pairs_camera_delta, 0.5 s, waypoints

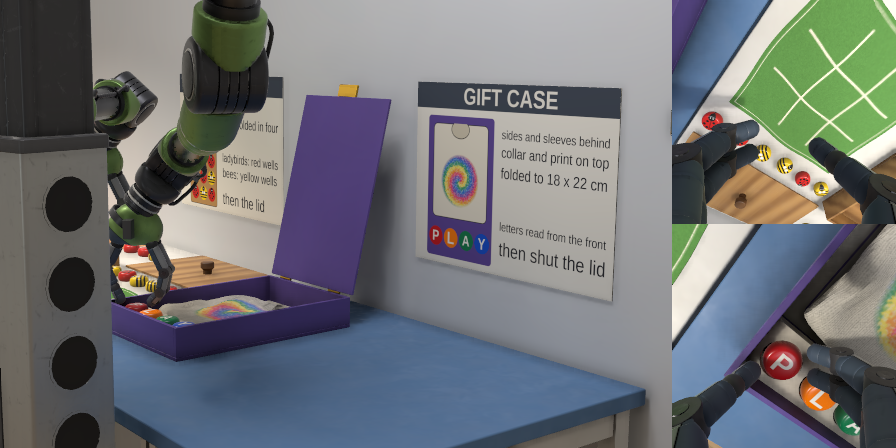R -328 117 1755, 0 99 17, 99 2 -10, 40, tips 0 -29 146, 12 28 147, -12 27 146. L -422 -6 1925, 1 96 28, -95 -7 29, 43, tips 0 30 145, 12 -30 147, -12 -29 147. Base. Camera 454, 0 -99 -16

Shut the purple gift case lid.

R: position x=+12 y=-44 z=-8 rotation rx=+6.9 ry=-4.5 rz=-4.0 grip=+1 thumb thumb_x=+0 thumb_y=+0 thumb_z=+0 index index_x=+0 index_y=+0 index_z=-1 middle middle_x=+0 middle_y=+0 middle_z=+0 | L: position x=+0 y=+0 z=+0 thumb thumb_x=+0 thumb_y=+0 thumb_z=+0 index index_x=+0 index_y=+0 index_z=+0 middle middle_x=+0 middle_y=+0 middle_z=+0 | base forward=+0 left=+0 turn_left=+0.0
